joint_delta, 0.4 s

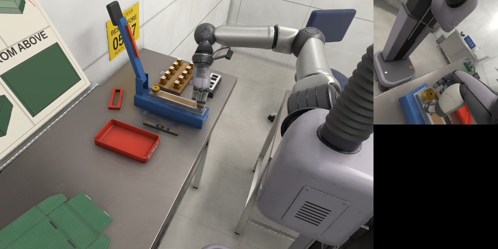R joints 139 84 36 105 -49 -86 -94, 359 -283 86, 0 0 -100, -33 94 0, 23, tips 12 15 104, 13 64 105, 5 37 62, -8 34 55. Torso joints 696. Base. Camera 186 395 645, 21 -69 -69, -92 -38 10

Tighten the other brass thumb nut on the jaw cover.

R492499494500497510492501t500500500i501501500m500500500r500500500 B500500500
